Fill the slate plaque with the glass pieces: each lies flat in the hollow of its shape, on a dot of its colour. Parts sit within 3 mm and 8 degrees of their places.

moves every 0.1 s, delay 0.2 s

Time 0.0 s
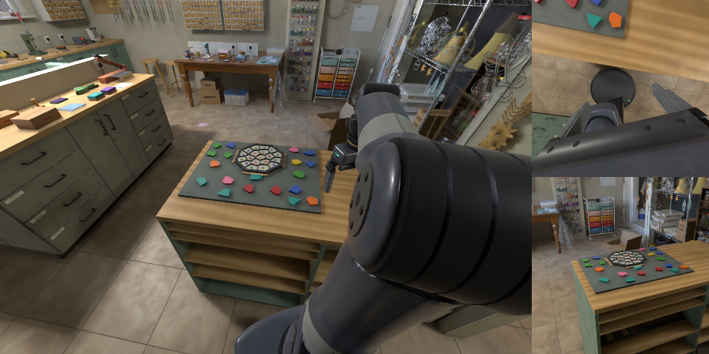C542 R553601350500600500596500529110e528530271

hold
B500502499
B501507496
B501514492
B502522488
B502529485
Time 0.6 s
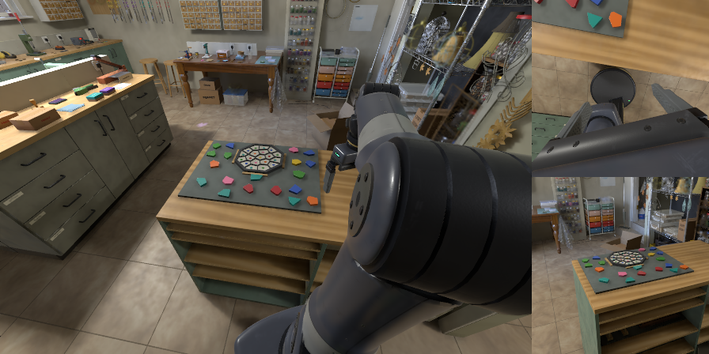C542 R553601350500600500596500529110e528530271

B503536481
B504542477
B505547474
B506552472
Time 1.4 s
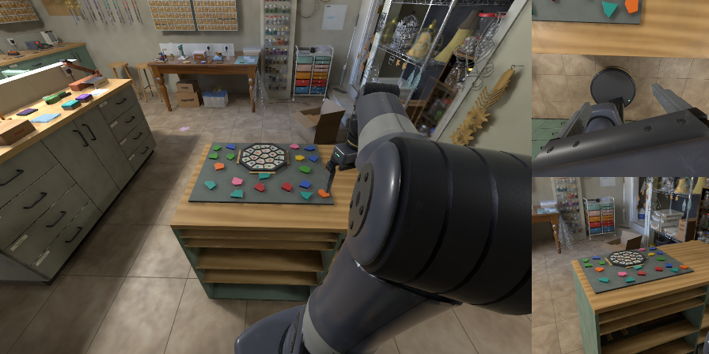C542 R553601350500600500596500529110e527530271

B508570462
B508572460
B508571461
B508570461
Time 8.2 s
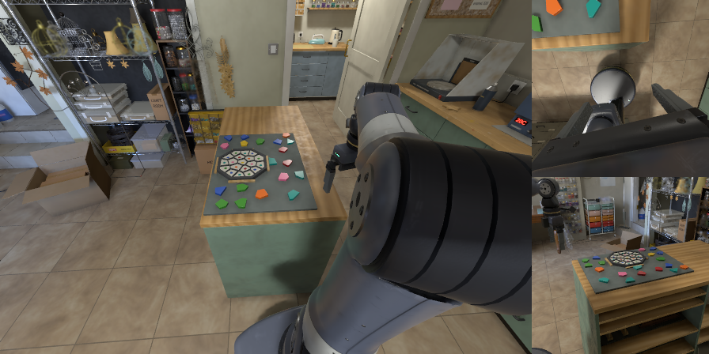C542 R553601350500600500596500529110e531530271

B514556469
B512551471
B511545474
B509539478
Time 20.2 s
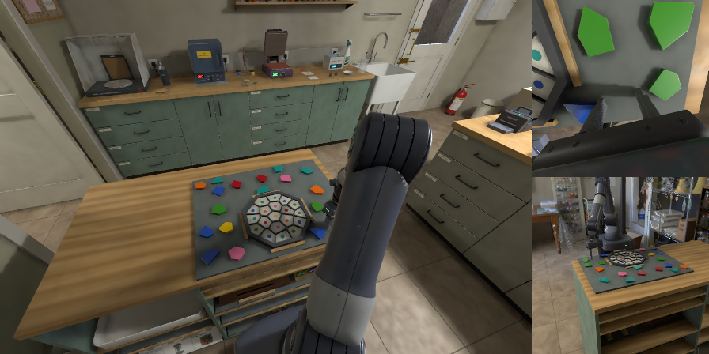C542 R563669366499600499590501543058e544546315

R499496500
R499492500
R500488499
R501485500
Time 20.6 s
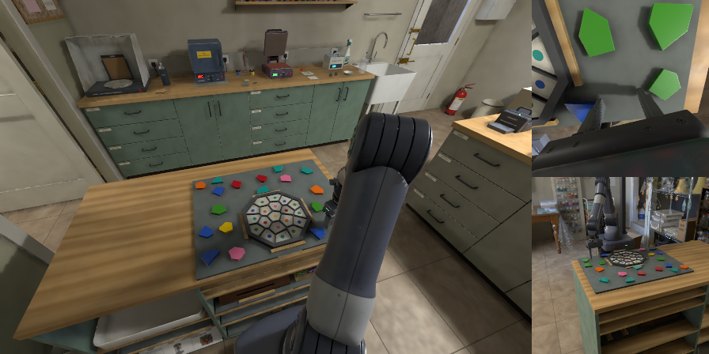C542 R563668366499600499590501543059e544545314

R500487500
R500490500
hold
hold
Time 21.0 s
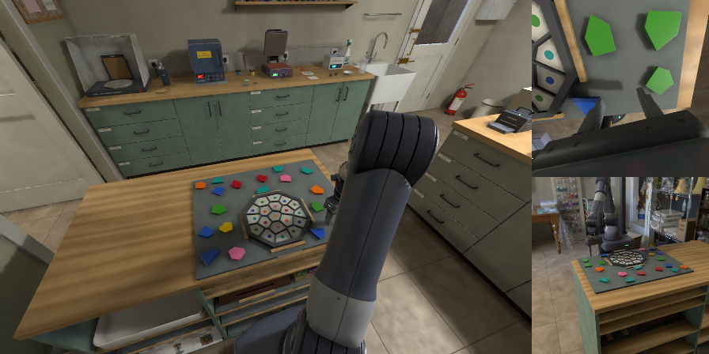C542 R563662366499600499590501543059e543543311

hold
R497500498500499500500
R494500496500497500500
R489501493501495500500
R485502490501493500500
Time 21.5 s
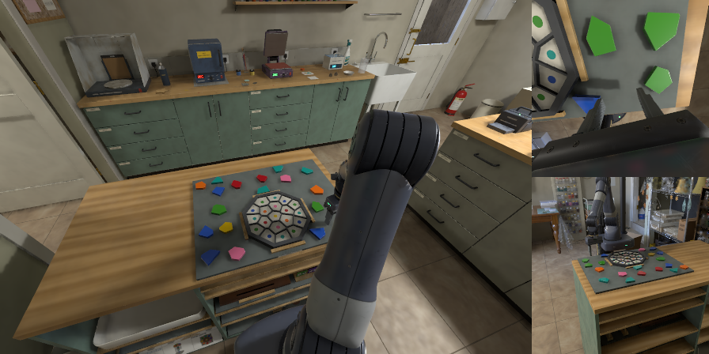C542 R563662365499600499590501544059e543543310

R482502489500492500500
R480502488500491500500
R481502489500491500500
R483502490500492500500
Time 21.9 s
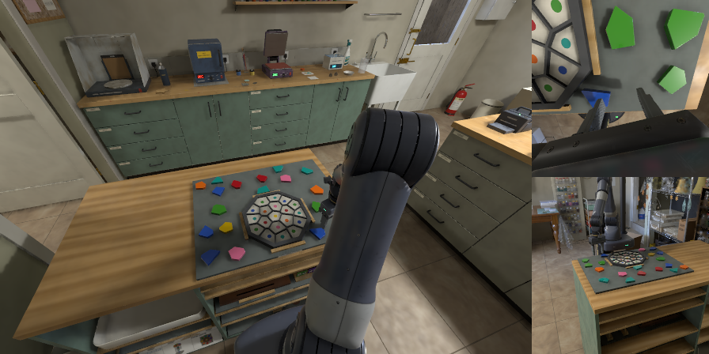C542 R556663361500600499584501554059e539540307

R488502492500494500500
R492502495500496500500
R496507498
R499513499
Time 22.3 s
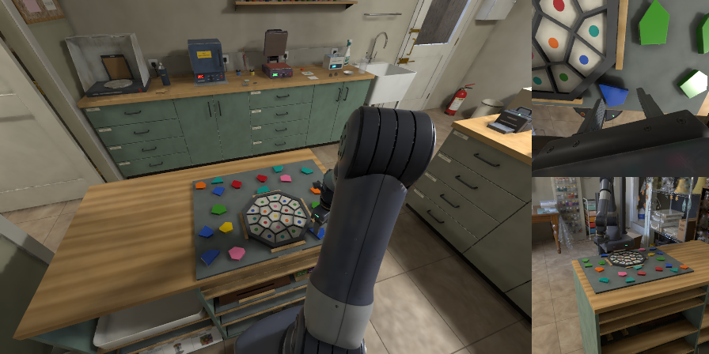C542 R549664357500600500578500563059e536539306

R500512500
R500506499
R500502500
hold
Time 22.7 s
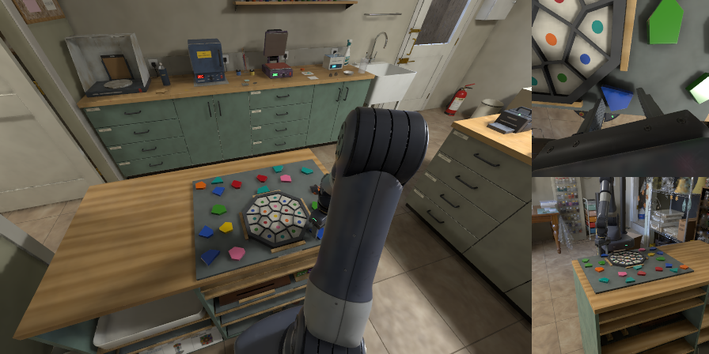C542 R549668357500600499577501563059e537541309

hold
R500499499500500500485
hold
hold
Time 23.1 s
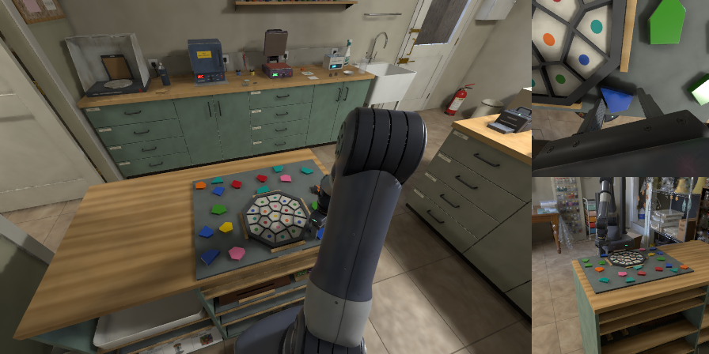C542 R549668357500600499577500563059e537541309

R500500500
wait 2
R500495500
R500488500
R497480501500498500500
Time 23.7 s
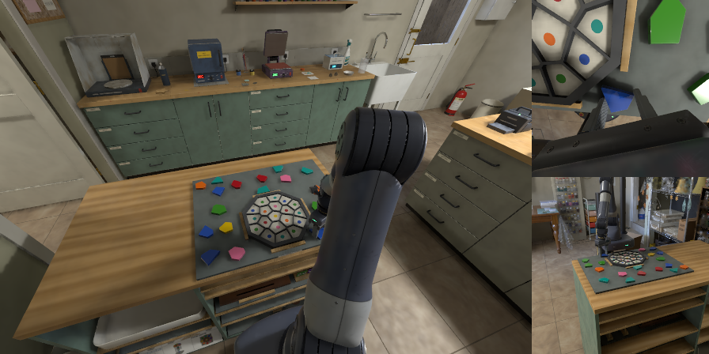C542 R549668357500600499577501563048e537541309

R491476503500496500500
R478479508500491500500
R464485514500484501500
R450491521500478501500
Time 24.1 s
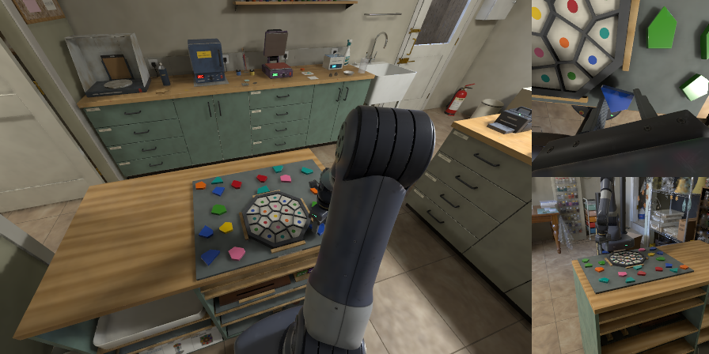C542 R547661358500600500575500566048e535538304

R440497525500474500500
R435500527500472500500
R435500527500472501500
R437501526500472501500
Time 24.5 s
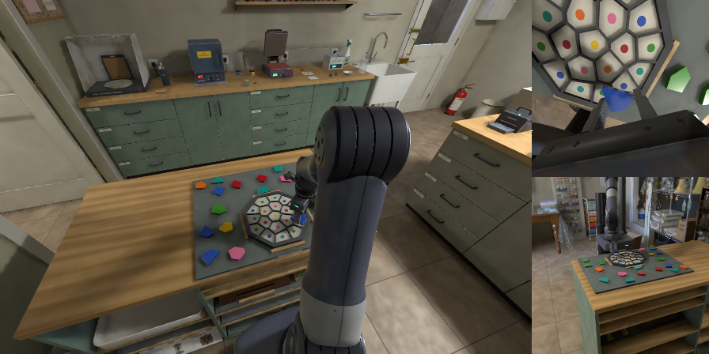C542 R523656368501600499547500588048e524540308

R438503525501473501500
R444505523501476501500
R457506518500481501500
R474507511500488501500
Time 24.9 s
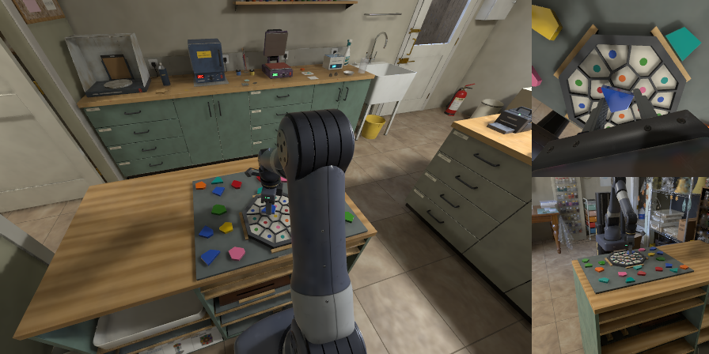C542 R496657379501600499508501600048e512546317

R488507505500494501500
R496505502
R500503500
R501501500501500500500
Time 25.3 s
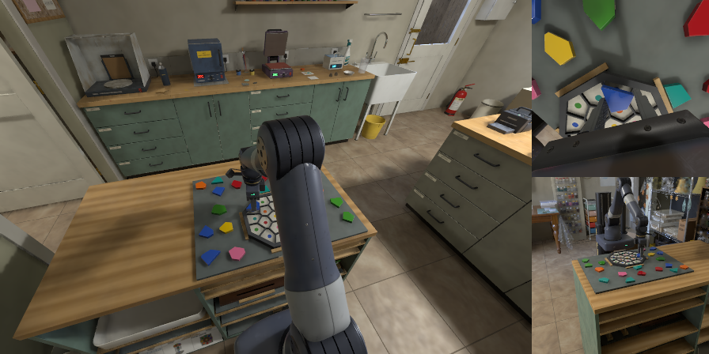C542 R486660383500600499492501600048e508550320

hold
R501499499
hold
hold
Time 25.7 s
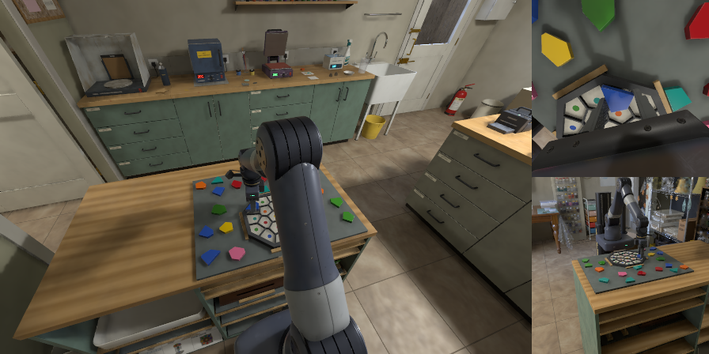C542 R485661383500600500492500600048e508550321

hold
R501499499
R501498499
hold
R501499499
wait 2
R501501499
R501503499
